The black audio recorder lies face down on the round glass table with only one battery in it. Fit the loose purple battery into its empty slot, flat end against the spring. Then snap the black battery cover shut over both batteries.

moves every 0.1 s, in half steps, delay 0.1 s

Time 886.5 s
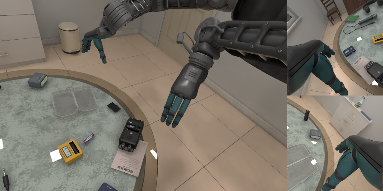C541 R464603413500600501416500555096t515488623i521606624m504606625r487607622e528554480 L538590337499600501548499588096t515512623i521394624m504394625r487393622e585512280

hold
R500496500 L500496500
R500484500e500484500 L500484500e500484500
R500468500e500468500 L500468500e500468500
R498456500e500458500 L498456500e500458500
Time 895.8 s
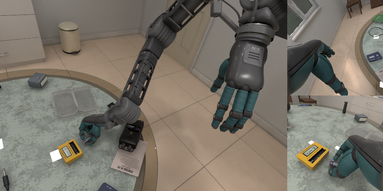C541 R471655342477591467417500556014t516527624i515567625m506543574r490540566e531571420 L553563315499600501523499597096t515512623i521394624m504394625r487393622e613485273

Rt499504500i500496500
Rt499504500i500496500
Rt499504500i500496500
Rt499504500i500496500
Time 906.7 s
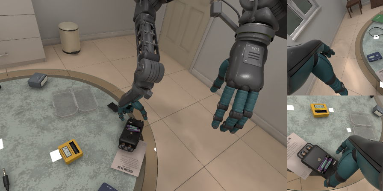C541 R513637361536593491409537516056t515498624i515595626m506543574r490540566e514547445 L553563315499600501523500597096t515512623i521394624m504394625r487393622e613485273

hold
hold
hold
R501512490
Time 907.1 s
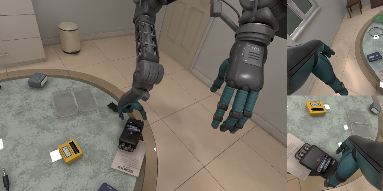C541 R513637361537593492410538520056t515498624i515595626m506543574r490540566e514548444 L553563315499600501523499597096t515512623i521394624m504394625r487393622e613485273

R499524480500502500500
R498532476
R497536478
R499536488e505518478
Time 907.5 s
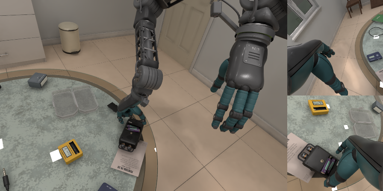C541 R513641358537593492410538521056t515498624i515595626m506543574r490540566e515552441 L553563315499600501523500597096t515512623i521394624m504394625r487393622e613485273

R500532496
R498524498
R500520500
R500512500
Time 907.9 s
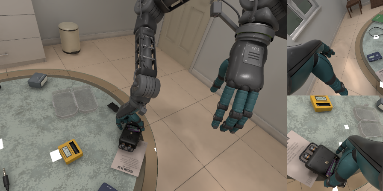C541 R513648356537593492410538521056t515498624i515595626m506543574r490540566e517555437 L553563315499600501523500597096t515512623i521394624m504394625r487393622e613485273

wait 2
Rt500505500i500496500
hold
Rt500505500i500496500
Rt499505500i500496500
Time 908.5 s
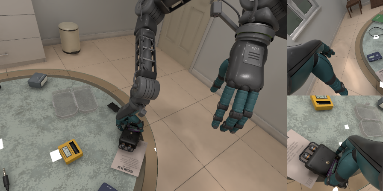C541 R513649356537593492410538521050t515503624i515592626m506543574r490540566e517556437 L553563315499600501523499597096t515512623i521394624m504394625r487393622e613485273

Rt499505500
Rt500505500i500496500
Rt501500500i500501500
Rt501505500i501496500m500500499
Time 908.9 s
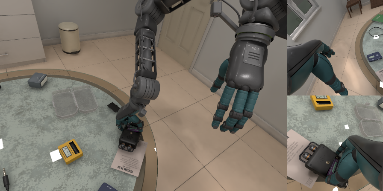C541 R513649356537593492410538521046t515506624i515589626m506543574r490540566e517556437 L553563315499600501523499597096t515512623i521394624m504394625r487393622e613485273

Rt500510500i501491500m501500497r500500497
Rt500515500i501486500
Rm500500497r500500497
Rt501514499i501485499m500500497r500500497
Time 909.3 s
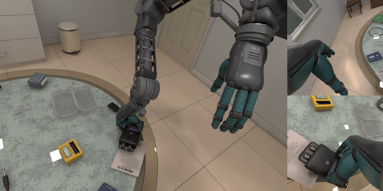C541 R513649356537593492410537521041t515509625i515586626m507544571r490540563e517556437 L553563315499600501523499597096t515512623i521394624m504394625r487393622e613485273

Ri501485499m500500497
Rt501514499i501485499m500500497r500500497
Rt500513499m500500497r500501497
Rm500500497
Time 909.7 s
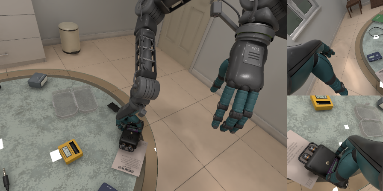C541 R513649356537593492410537521040t516510625i515586625m506544568r490540560e517556437 L553563315499600501523499597096t515512623i521394624m504394625r487393622e613485273

Rm500500497r500501498
Rm500500497r500501498
Rt501513499m500501498
Rr500501499
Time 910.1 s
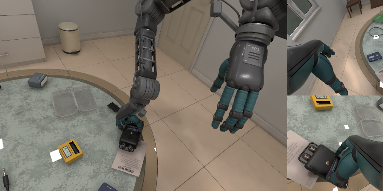C541 R513649356536593492410537521040t515510625i515586625m506544564r490542557e517556437 L553563315499600501523499597096t515512623i521394624m504394625r487393622e613485273

Rm500501499
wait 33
Rt501513499
hold
R500502500
Rt500507500i500492500
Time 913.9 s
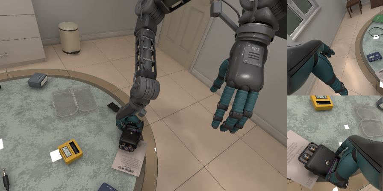C541 R513649356536593492410537521040t516510625i515586625m506545563r490543556e517556437 L553563315499600501523499597096t515512623i521394624m504394625r487393622e613485273

Rt500501500i500499500
Rt500498500i500502500
Rt500498500i501504500
Rt500495500i501505500m500499502r500499502
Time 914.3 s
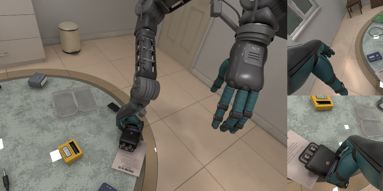C541 R513650356536593492410537521044t516507625i515587625m506545563r490543556e517556437 L553563315499600501523499597096t515512623i521394624m504394625r487393622e613485273

Rt499495500i500505500m500499506r500499505
Ri499502500r500499505
Rm500500506r500499506
R500494500m500500506r500499505
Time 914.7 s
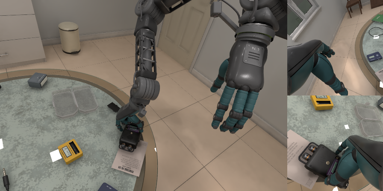C541 R513650356537593492410538521051t515502625i515593625m506544568r490542560e517556437 L553563315499600501523499597096t515512623i521394624m504394625r487393622e613485273

R500484500r500499504
R498478500500502502500m500500503
R494480502501502508500
R492486505503500512500
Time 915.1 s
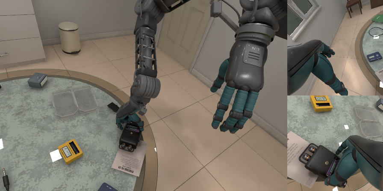C541 R512647356536593492410537522051t515502625i515592625m506544573r490540566e517555438 L553563315499600501523499597096t515512623i521394624m504394625r487393622e613485273

R488492507505500516500
R483496509505502520500
R486496507505502518500
R490498505503502516500
